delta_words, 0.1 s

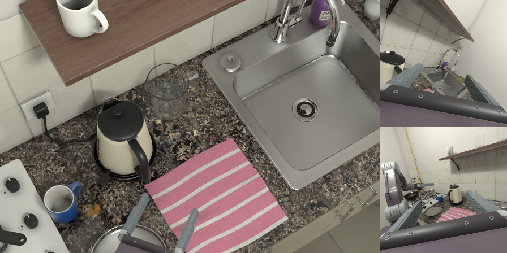R 542 1207 385, -95 7 31, 31 -3 95, 110. L -2 1282 429, 40 7 91, 89 -25 -37, 110. Camera 1632, 3 90 44, 100 -3 0

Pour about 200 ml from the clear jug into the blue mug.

L right 0
